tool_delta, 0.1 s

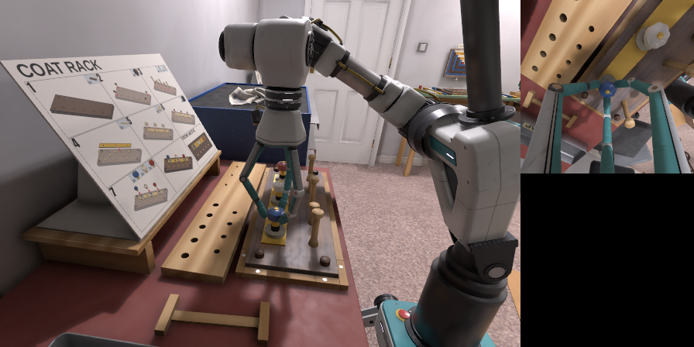R 39 293 449, 0 100 -1, 100 0 4, 28, tips 0 -20 199, 18 11 199, -18 10 199. Base. Camera 362, 1 42 91, 100 -3 0

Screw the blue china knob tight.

R501501499500501568485t500517494i478487491m522487492
